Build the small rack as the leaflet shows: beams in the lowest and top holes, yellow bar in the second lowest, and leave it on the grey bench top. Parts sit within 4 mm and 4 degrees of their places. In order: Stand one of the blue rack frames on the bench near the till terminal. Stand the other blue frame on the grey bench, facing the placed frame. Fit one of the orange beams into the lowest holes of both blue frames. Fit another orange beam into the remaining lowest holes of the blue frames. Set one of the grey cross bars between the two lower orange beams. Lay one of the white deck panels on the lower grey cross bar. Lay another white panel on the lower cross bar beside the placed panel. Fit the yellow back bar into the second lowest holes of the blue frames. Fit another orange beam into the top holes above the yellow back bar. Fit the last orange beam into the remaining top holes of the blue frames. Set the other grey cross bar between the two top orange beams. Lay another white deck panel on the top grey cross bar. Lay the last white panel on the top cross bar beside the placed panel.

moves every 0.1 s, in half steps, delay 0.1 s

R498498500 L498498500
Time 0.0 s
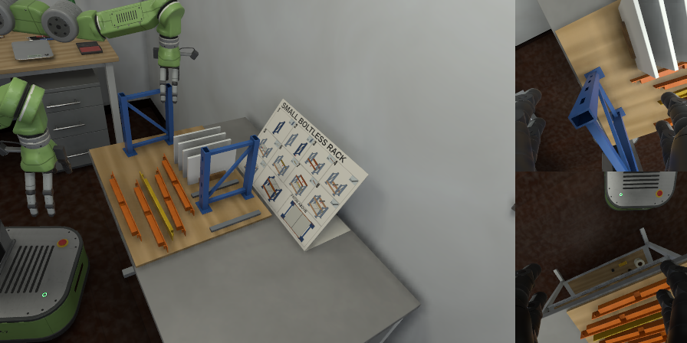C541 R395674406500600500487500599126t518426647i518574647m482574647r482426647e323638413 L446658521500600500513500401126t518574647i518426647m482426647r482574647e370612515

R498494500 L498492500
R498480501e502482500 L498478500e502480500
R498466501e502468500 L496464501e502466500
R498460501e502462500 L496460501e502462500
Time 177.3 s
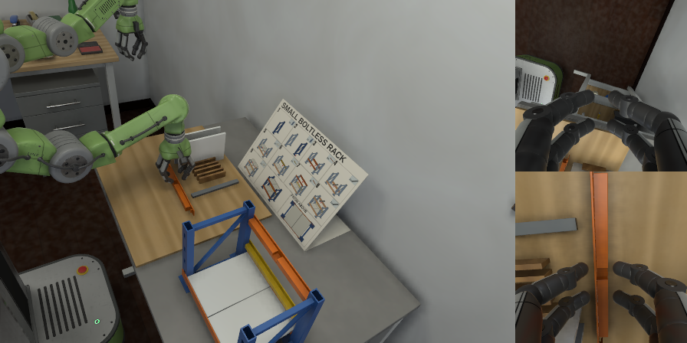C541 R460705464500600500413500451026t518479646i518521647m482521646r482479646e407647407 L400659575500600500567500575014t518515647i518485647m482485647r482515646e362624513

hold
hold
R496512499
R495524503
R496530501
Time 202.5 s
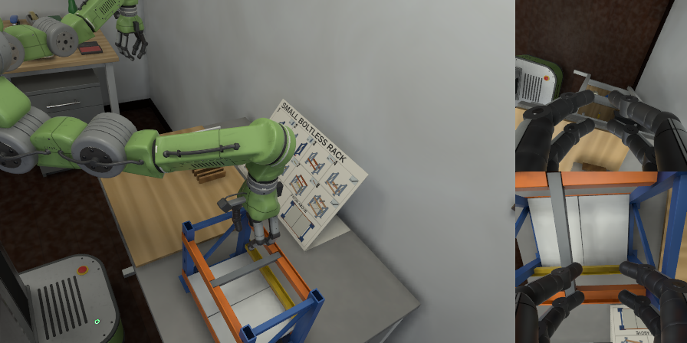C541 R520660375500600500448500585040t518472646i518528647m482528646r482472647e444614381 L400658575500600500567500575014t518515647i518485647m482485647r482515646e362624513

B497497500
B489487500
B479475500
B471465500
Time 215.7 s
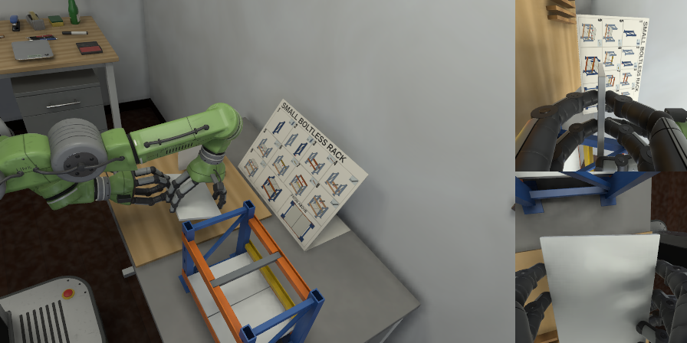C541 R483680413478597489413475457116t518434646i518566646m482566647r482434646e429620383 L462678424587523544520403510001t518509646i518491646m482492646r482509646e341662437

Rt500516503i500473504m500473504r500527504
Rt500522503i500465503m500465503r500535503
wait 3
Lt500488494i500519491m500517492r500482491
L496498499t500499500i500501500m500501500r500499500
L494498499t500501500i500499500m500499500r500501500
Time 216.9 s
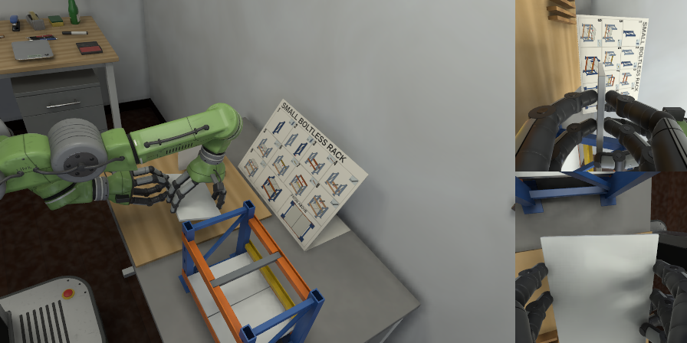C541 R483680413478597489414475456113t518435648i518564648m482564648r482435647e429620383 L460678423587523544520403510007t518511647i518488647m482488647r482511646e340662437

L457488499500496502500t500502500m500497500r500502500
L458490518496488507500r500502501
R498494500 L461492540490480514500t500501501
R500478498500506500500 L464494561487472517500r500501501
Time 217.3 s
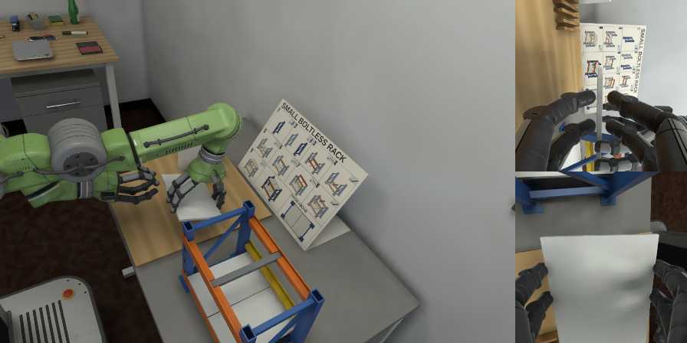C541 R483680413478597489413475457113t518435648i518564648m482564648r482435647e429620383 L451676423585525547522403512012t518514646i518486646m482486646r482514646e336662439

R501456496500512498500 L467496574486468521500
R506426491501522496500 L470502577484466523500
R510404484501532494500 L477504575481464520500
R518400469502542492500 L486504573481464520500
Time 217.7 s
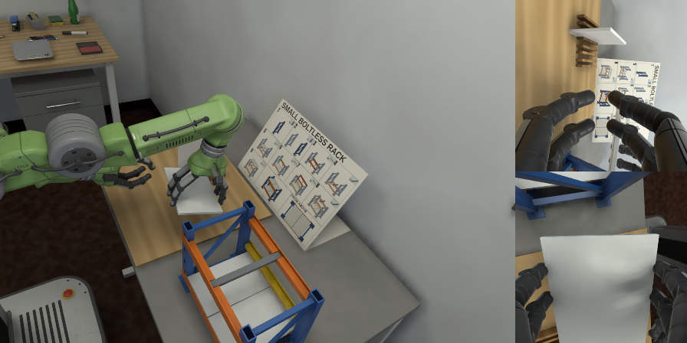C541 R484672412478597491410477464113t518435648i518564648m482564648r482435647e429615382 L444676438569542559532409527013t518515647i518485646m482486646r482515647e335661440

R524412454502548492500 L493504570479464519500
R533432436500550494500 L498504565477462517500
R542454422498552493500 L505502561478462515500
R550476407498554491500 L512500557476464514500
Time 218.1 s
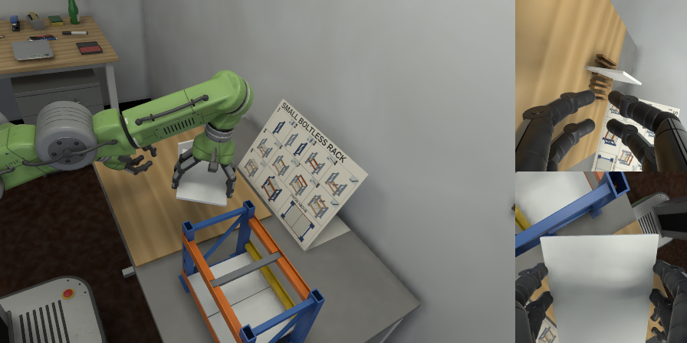C541 R489653403483598499402483496113t518435648i518564648m482564648r482435647e430606376 L441678453545560566533420550013t518515647i518485646m482486646r482515647e343659438

R553490398496556491500 L515500555474464514500
R550500391496554493500e525512457 L518496552472464512500
R550504391494552492500e527508457 L521494549473464510500
R548510390494552490500e527512459 L525494548471462507500
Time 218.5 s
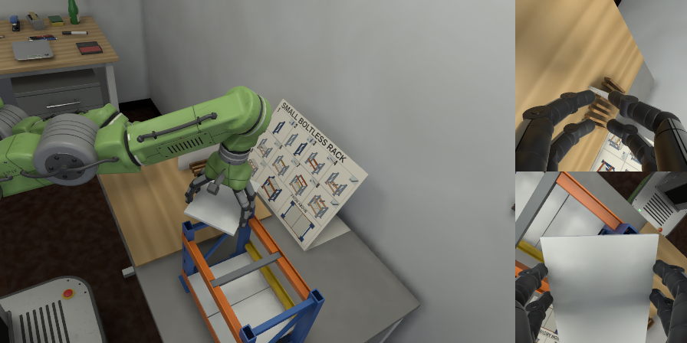C541 R501651382488599503408488536113t518435648i518564648m482564648r482435647e434608367 L444679465521576562525435572013t518515647i518485646m482486646r482515647e358654438

R543516393494552492500e525516459 L528494546470462505500
R538520398494548492500e524510461 L530492545468462502500
R536522408491542494500 L532492543469462500500
R527524424493534494500 L532494543469460498500
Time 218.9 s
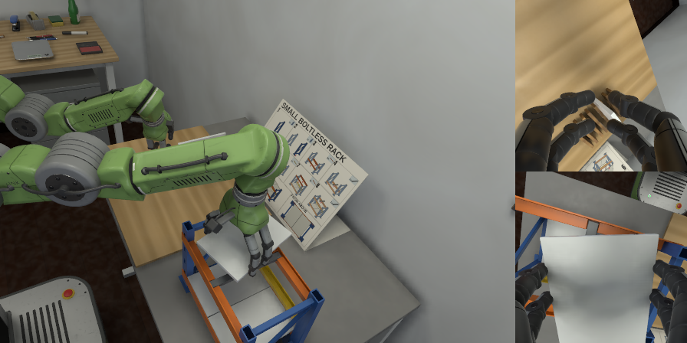C541 R512655359494600502427495569113t518435648i518564648m482564648r482435647e440610358 L450678474502588547504453588013t518515647i518485646m482486646r482515647e375646443

R519524441495528495500 L535494542468460496500
R510522461497520497500 L537496540469462492500
R503516478497514497500 L537496540469462490500
R498508491497508497500 L536498538472466489500
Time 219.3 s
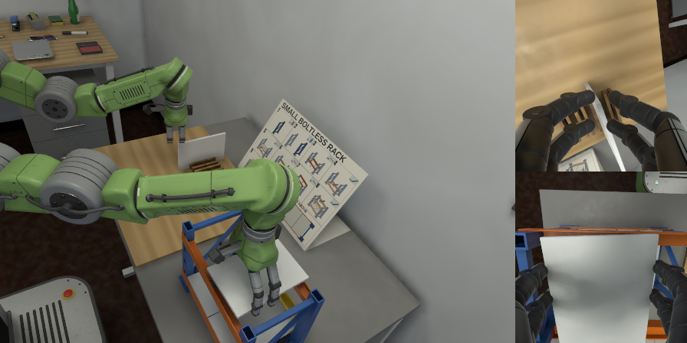C541 R517660345497600499444499583113t518435648i518564648m482564648r482435647e443613353 L458678482493597525476474594013t518515647i518485646m482486646r482515647e389637453

R496502499 L531500533478470488500
L523504524482476489500
L515506514486482490500
L506508508490486491500
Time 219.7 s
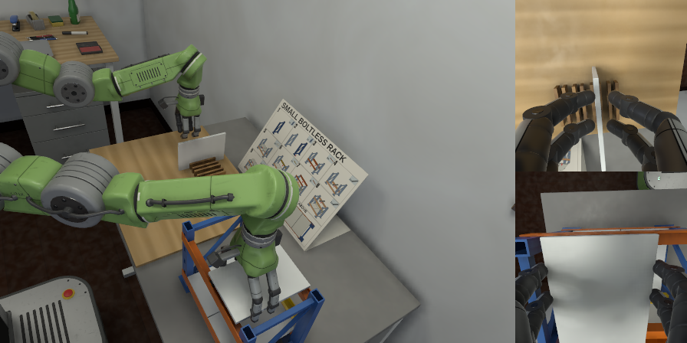C541 R517662344498600498447501585113t518435648i518564648m482564648r482435647e443615352 L466678489496600506454493589013t518515647i518485646m482486646r482515647e395630462

L501506504493490494500
L499504504497494497500
hold
hold
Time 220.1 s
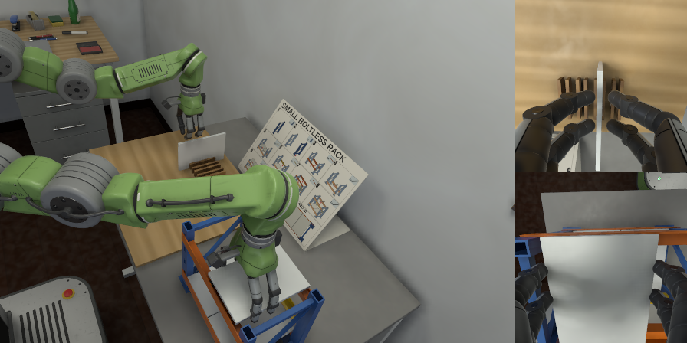C541 R517662344498600498447500585113t518435648i518564648m482564648r482435647e443615352 L468680490500600500447500585013t518515647i518485646m482486646r482515647e395630464

hold
R495504503
R497512503502502500500
R497516503
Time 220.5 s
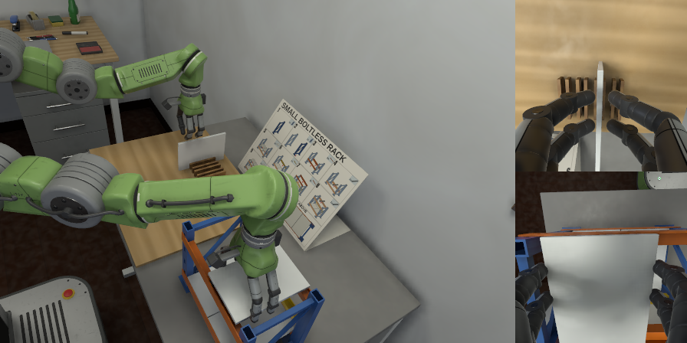C541 R517663345497600498447500585113t518435648i518564648m482564648r482435647e443615352 L468680490500600500447500585013t518515647i518485646m482486646r482515647e395630464

R498514501
R498510501
R500504502
R498502501500498498500
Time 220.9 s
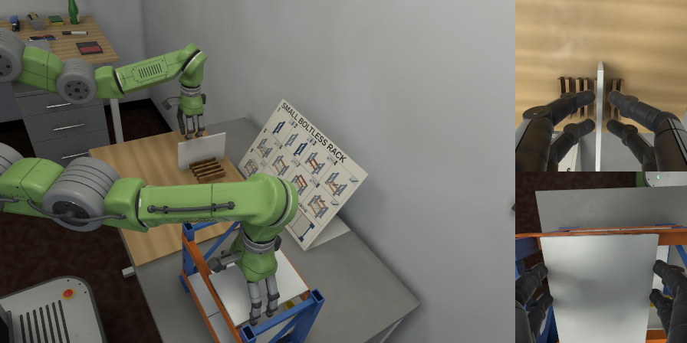C541 R518666345497600499448500585113t518435648i518564648m482564648r482435647e443617352 L468680490500600500447500585013t518515647i518485646m482486646r482515647e395630464

R496504501501498496500
R494506500501500496500
R494506500501500496500
R496502499
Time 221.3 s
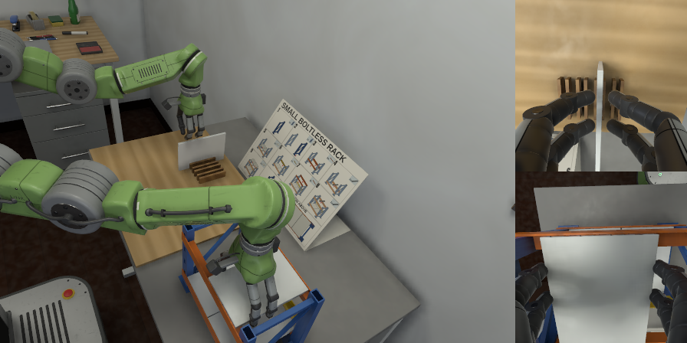C541 R518668345499600499447500585113t518435648i518564648m482564648r482435647e442619352 L468680490500600500447500585013t518515647i518485646m482486646r482515647e395630464

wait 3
R496498501t500511502i500484503m500484503r500518503
Rt500501500i500500501m500500501r500500501
Rt500499500i500501500m500501500r500499500
Rt500498500i500501500m500501500r500498500
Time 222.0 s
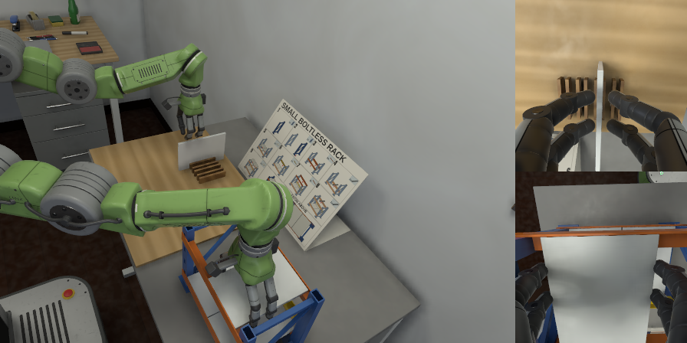C541 R518668345500600500447500585115t518435648i518565648m482565648r482435648e442620352 L468680490500600500447500585013t518515647i518485646m482486646r482515647e395630464

Rt500498500i500501500m500501500r500498500
hold
R498496501t500499500
Rt500498500
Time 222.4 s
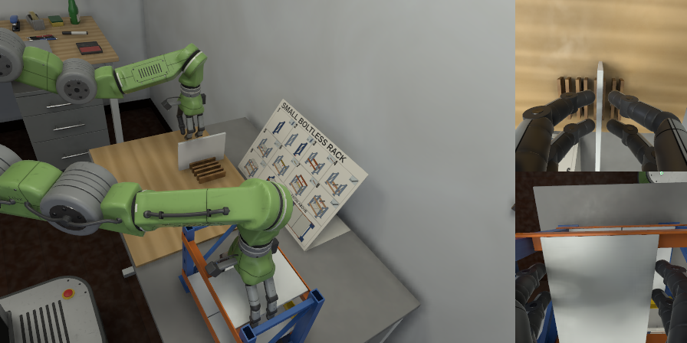C541 R518668345500600500447500585120t518432647i518567648m482567648r482432647e442620352 L468680490500600500447500585013t518515647i518485646m482486646r482515647e395630464

R496496501i500501499m500501499r500499499
Rt500499499i500502499m500502499
R497496503499500498500
R500492506495500497500
R504490507493500496500
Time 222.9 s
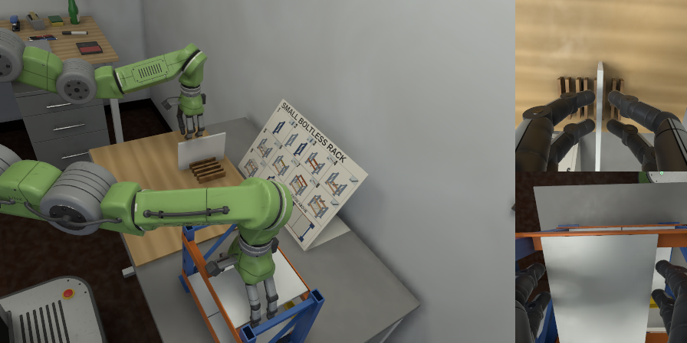C541 R518668345500600499447501585123t518430647i518569647m482569647r482431647e442620352 L468680490500600500447500585013t518515647i518485646m482486646r482515647e395630464

R506490510491500494500i500501500m500501500
R506492510491500494500
R504492507491500494500
R504492507491500494500
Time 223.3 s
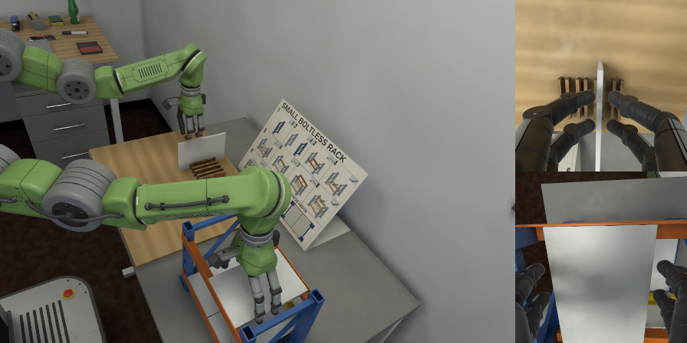C541 R519666347504600493447508585124t518430646i518570647m482570647r482431647e441621355 L468680490500600500447500585013t518515647i518485646m482486646r482515647e395630464

R504492509491500494500
R504492509491500496500
R504490507491500496500
R506490508491500494500
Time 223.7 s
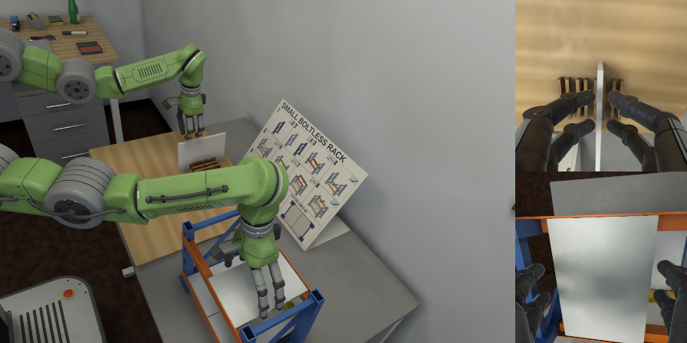C541 R521665348508599487448515584125t518430646i518570647m482570647r482431647e441621357 L468680490500600500447500585013t518515647i518485646m482486646r482515647e395630464

R506492508491500494500
R504492509491500494500
R504492509491500494500
R503492503
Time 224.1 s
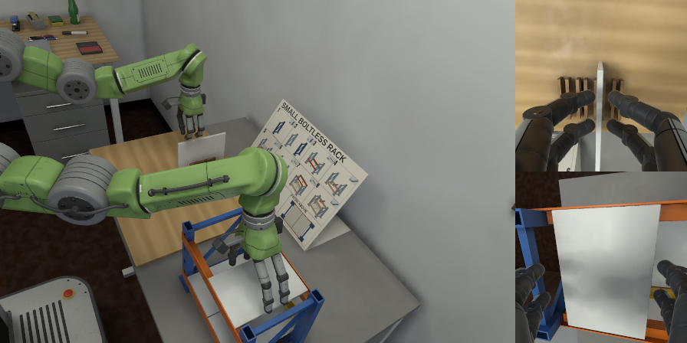C541 R523664349512597480449523583125t518430646i518570647m482570647r482431647e441622359 L468680490500600500447500585013t518515647i518485646m482486646r482515647e395630464

R503496495
R502498490
R503498488
R503498488498500500500
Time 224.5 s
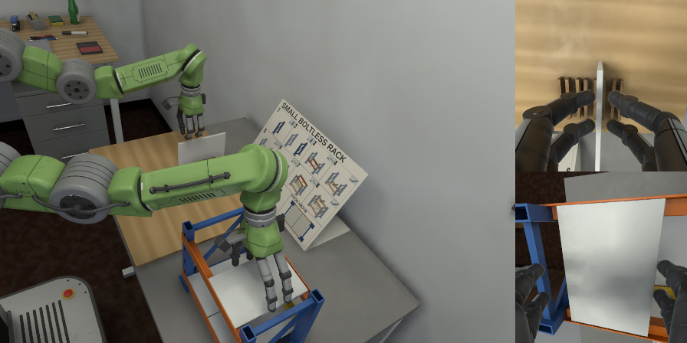C541 R525663349513597478449525582125t518430646i518570647m482570647r482431647e441622360 L468680490500600500447500585013t518515647i518485646m482486646r482515647e395630464

R502498490
R501496494
R499496498
hold
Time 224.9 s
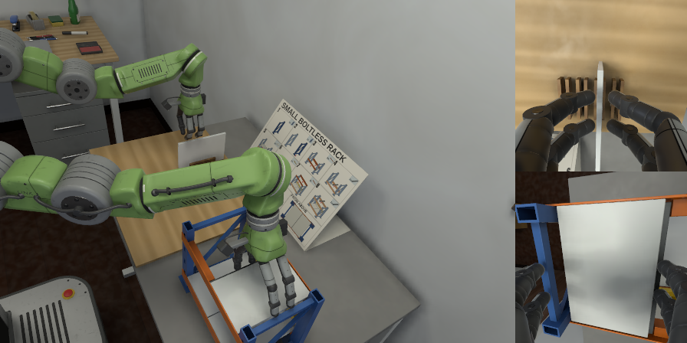C541 R526663347513597478449526582125t518430646i518570647m482570647r482431647e442621359 L468680490500600500447500585013t518515647i518485646m482486646r482515647e395630464

hold
hold
L496510499
L498522500
L499530498
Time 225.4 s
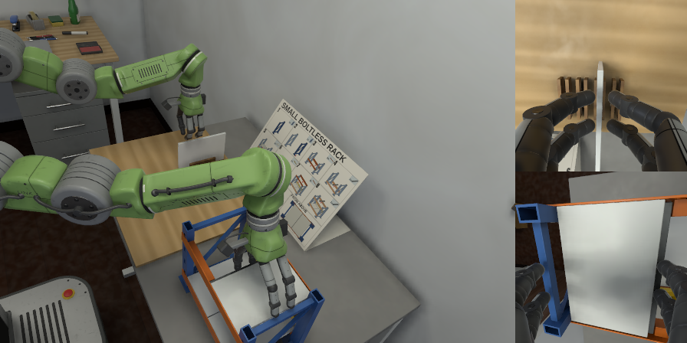C541 R526663346513597478449526582125t518430646i518570647m482570647r482431647e442621359 L468681490500600500447500585013t518515647i518485646m482486646r482515647e395630464

L498528500
L496526499
L496518499
L496510499
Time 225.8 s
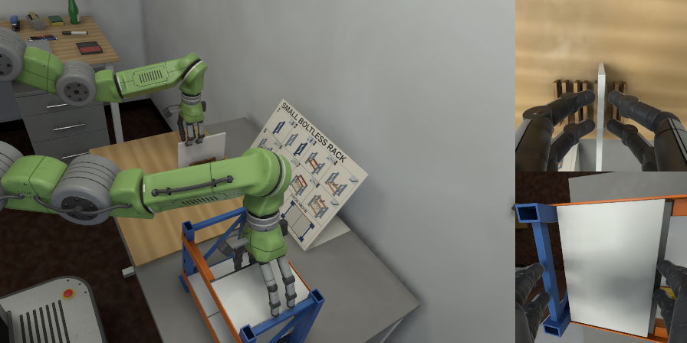C541 R526663347513597478449526582125t518430646i518570647m482570647r482431647e442621359 L468687490500600500447500585013t518515647i518485646m482486646r482515647e395632464

L496502501
L496498501500502498500
hold
hold
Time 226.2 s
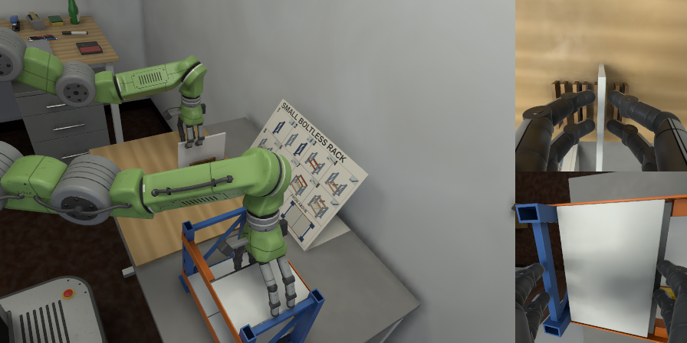C541 R526663347513597478449526582125t518430646i518570647m482570647r482431647e442621359 L468689490500600500447500585013t518515647i518485646m482486646r482515647e395632464

hold
Lt500495500i500504501m500504501r500495500
hold
Lt500495500i500505500m500505500r500495500
Lt500495500i500506500m500506500r500494500
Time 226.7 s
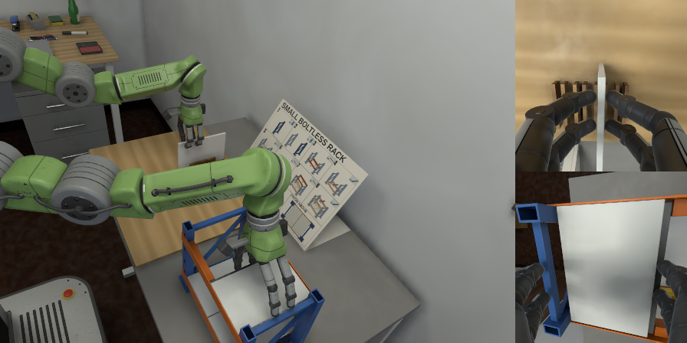C541 R526663347513597478449526582125t518430646i518570647m482570647r482431647e442621359 L468689490500600501447500585007t518511647i518488647m482488647r482512647e394632464

Lt500496498i500507497m500507497r500494497
Lt500487493i500520490m500520490r500481490
Lt500479488i500531481m500531481r500470481
Lt500476486i500534478m500533478r500466478
Li500533479m500533479r500467479
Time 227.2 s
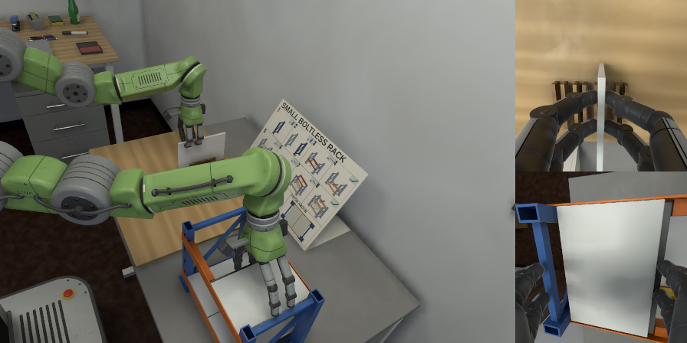C541 R526663347513597477449526582125t518430646i518570647m482570647r482431647e442621359 L468689490500600500447500585001t518508646i518491646m482491646r482509646e394633464

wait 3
R495484505t500496500i500504500m500504500r500495500 L498482501
R491470512 L498466501
R488460514r500497500 L496458501500502500500
R486458515502498500500 L494460499501504502500
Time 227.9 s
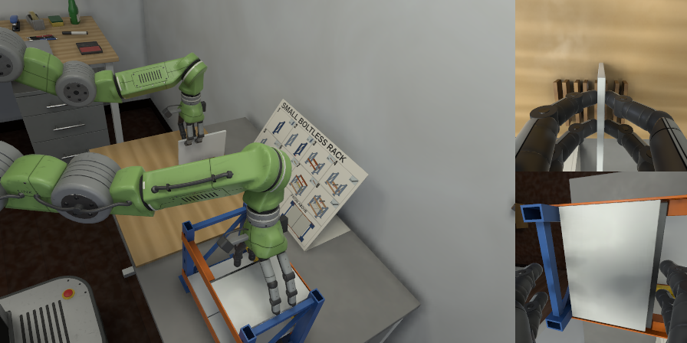C541 R526660348514596477449526582126t518427646i518574647m482574647r482426646e442620360 L468686490500600501447500585001t518508646i518491646m482491646r482509646e395632464

R482462524505488503500 L495468495505510503500
R474472539507480506500 L497478489509516504500
R462480561510472509500 L495488486511518505500
R452482583512464511500 L498490485513518505500
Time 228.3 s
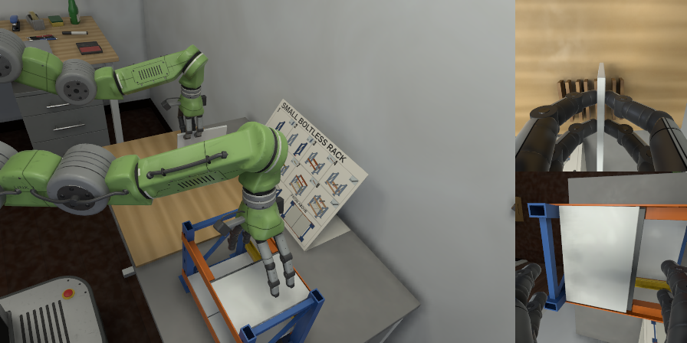C541 R522653353513597481442523578126t518426646i518574647m482574647r482426647e440617361 L468680489498600504454496589001t518508646i518491646m482491646r482509646e396630463

R443484595513458514500 L495492480515522506500
R438488600513456516500 L494490474517528506500
R436492599513456516500 L494492466523536506500
R436494597512456517500 L494492457528542505500
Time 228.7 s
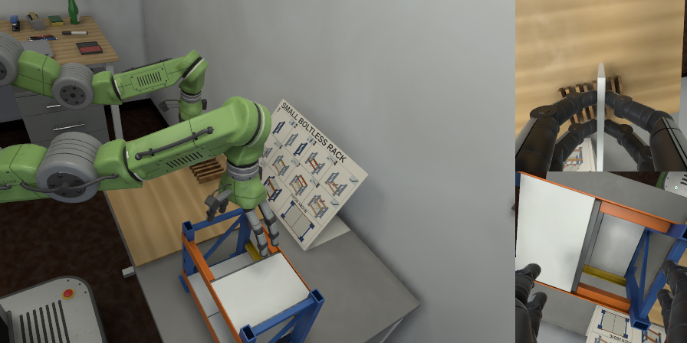C541 R511650372508599493420511559126t518426646i518574647m482574647r482426647e434614365 L467678485495599515470484594001t518508646i518491646m482491646r482509646e396631457

R436498597510454519500 L493494455530544503500
R436504597509454521500 L495494455531544502500
R438516598507454522500 L494498457531544500500
R445528595505454522500 L496498460530542497500
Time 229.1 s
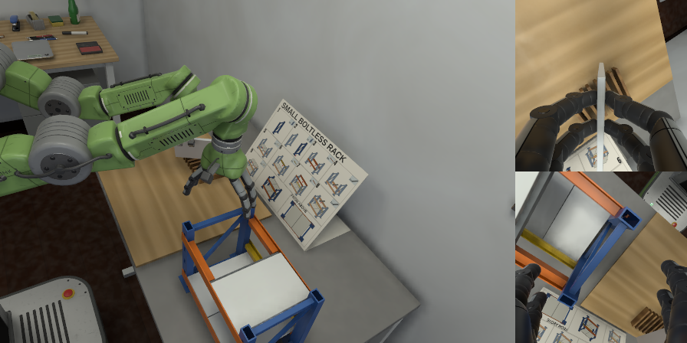C541 R498650393496600501405496530126t518426646i518574647m482574647r482426647e429610371 L467677476501593537501463593001t518508646i518491646m482491646r482509646e391637447

R456544586503456519500 L495500462528542495500
R468554570504462517500 L495500462527542492500
R480556548503470513500 L494500459525542490500
R486550531502478509500 L494498459526540488500
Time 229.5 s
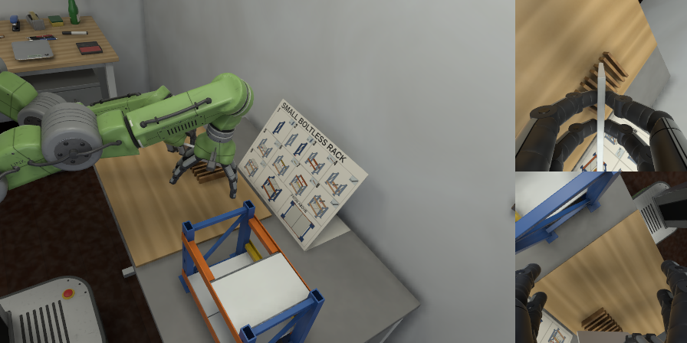C541 R488659411481598499402481499126t518426646i518574647m482574647r482426647e430609379 L467677468518583553527444579001t518508646i518491646m482491646r482509646e381645439

R490540516501486504500 L493500461524540487500
R492526506500492502500 L493500463522538485500
R493514502500496502500 L493500463521538483500
L495500464521538483500
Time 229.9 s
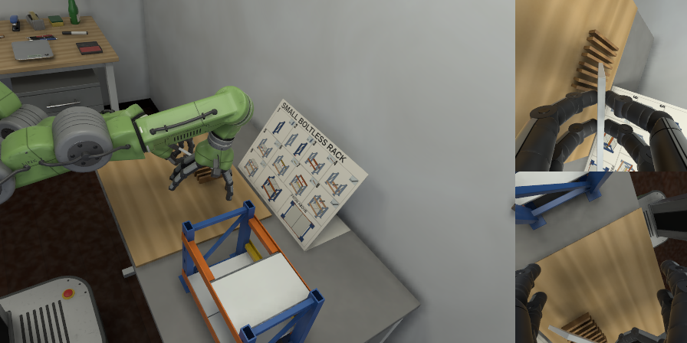C541 R486668415476597496404475487126t518426646i518574647m482574647r482426647e432613383 L467676460542571557541429557001t518508646i518491646m482491646r482509646e368653436

L495502464519538482500
R498498500500500498500 L495502464516538479500
L493500463514538479500
L492500465514538477500
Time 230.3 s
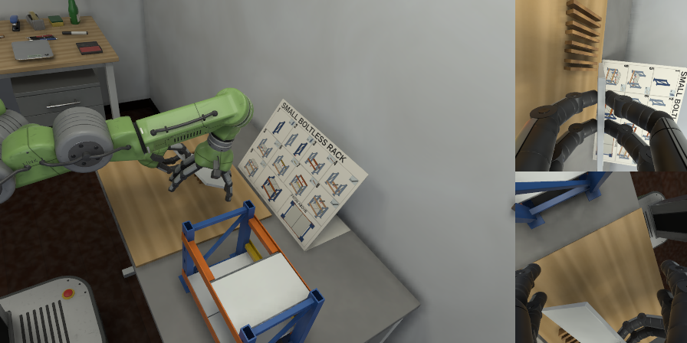C541 R486669416476597496404475486126t518426646i518574647m482574647r482426647e432613383 L467676451565556551544417534001t518508646i518491646m482491646r482509646e353659437

L495498464512538476500
L495500462510536478500
R498498500 L495500464508534477500
L495500464507532479500
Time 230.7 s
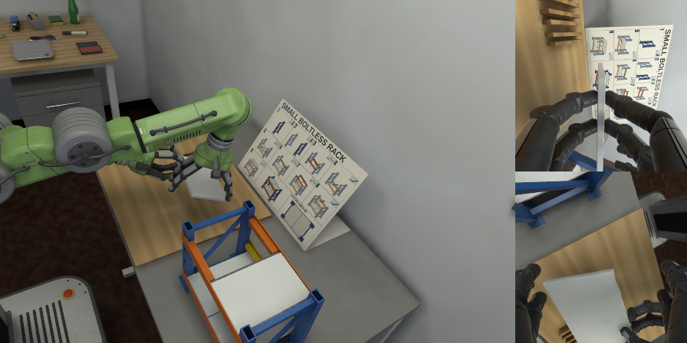C541 R486669416476597496404476486126t518426646i518574647m482574647r482426647e432613383 L467676443585540535537408515001t518508646i518491646m482491646r482509646e340663440

L496498468505526481500
L495498472502522484500
L495498478501516490500
L498500485502510492500
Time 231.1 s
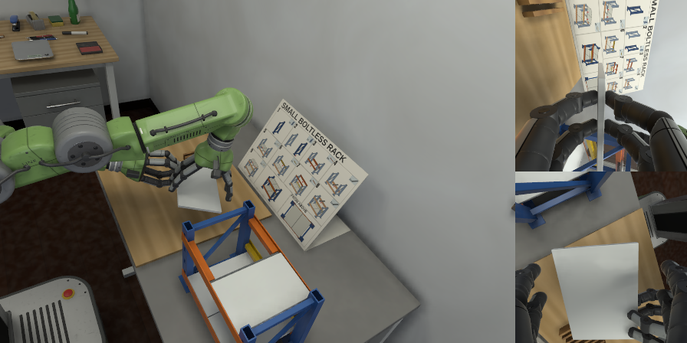C541 R486669416476597496404476486126t518426646i518574647m482574647r482426647e432613383 L467676435594527518527404505001t518508646i518491646m482491646r482509646e333663442

L498500491
L499498498500502498500
hold
hold
